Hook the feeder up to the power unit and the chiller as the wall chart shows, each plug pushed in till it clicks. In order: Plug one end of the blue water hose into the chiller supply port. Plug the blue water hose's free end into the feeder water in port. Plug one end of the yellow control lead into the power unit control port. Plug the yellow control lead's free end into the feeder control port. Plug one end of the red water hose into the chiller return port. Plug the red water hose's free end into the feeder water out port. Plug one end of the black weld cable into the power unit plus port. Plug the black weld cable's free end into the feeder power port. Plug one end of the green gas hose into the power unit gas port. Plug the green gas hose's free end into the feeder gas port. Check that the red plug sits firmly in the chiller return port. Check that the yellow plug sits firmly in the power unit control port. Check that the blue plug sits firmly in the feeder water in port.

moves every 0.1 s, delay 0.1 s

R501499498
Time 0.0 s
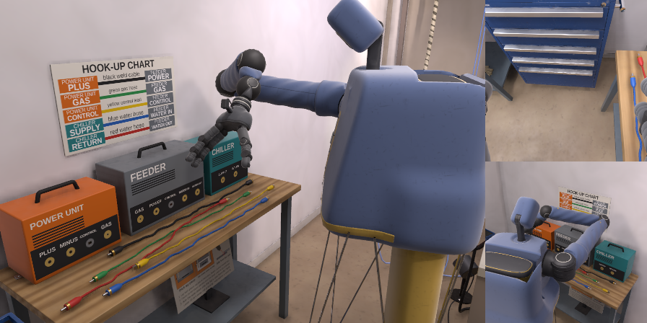C518 R484580507467566433417512554153t500408677i515590678m485590678e490545666

R501499498
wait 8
R501498499
R501494499e502498504
R501488498e501492503
R501482498e501486502
R501478498e502482504
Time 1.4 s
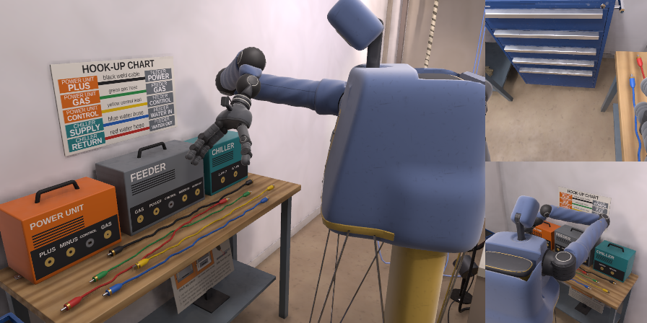C518 R484578507466566433417512554153t500408677i515590678m485590678e490543667

R501474499e502479504
R501471499e502476503
R501473498e501478503
R501476498e501480503
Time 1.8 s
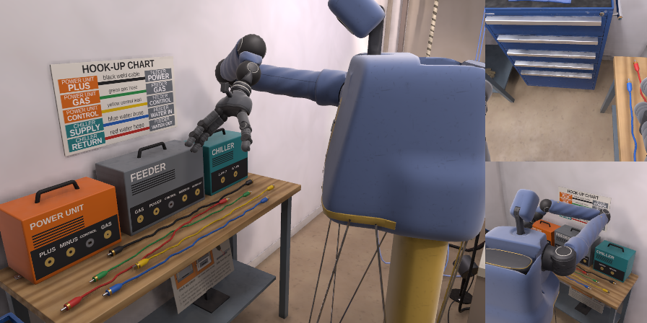C518 R484568507466566433417512554153t500408677i515590678m485590678e490533666

R500477498e502481504
R500478499e502482504
R501479499e502483504
R501476498e501481503
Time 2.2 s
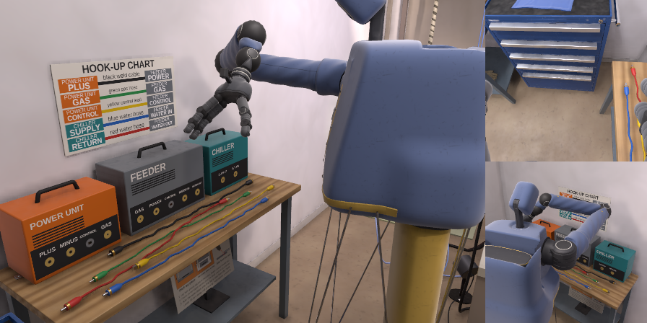C518 R484558507467566433417512554153t500408677i515590678m485590678e490523666

R501475498e501480503
R501475498e502480503
R501480498e502484504
R501484498e501488504
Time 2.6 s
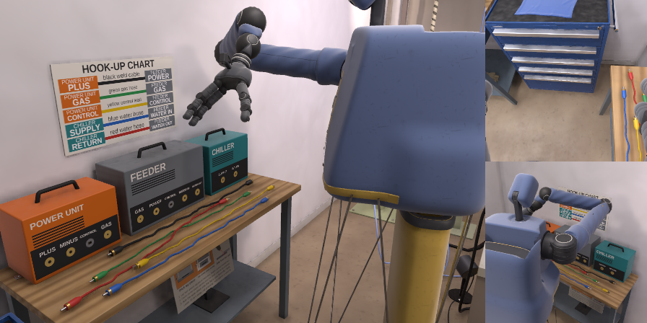C518 R484548507466566433417512554153t500408677i515590678m485590678e490513666

R501480499e501485504
R501476499e502481504
R501477498e502481504
R501478498e502482503
